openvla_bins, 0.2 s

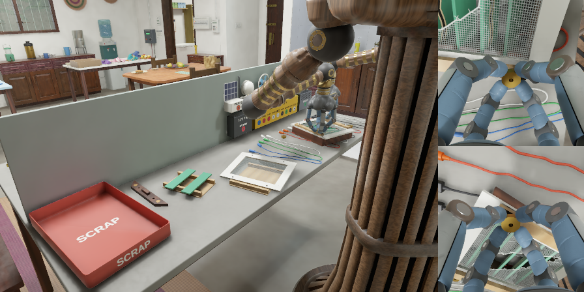R 608 -176 1678, 3 92 39, 29 36 -89, 24, tips 0 -22 178, 22 0 178, -1 21 178, -21 0 178. L 506 -86 1478, 3 92 39, 99 3 -16, 22, tips 0 21 178, 20 0 178, 0 -21 178, -21 1 178. Base. Camera 1397, -3 -92 -39

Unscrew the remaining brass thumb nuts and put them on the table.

128 128 128 128 79 108 12 128 128 128 128 128 128 129 128 128 128 128 128 128 127 128 127 78 107 9 128 128 128 128 128 128 129 127 128 128 128 128 128 128 128
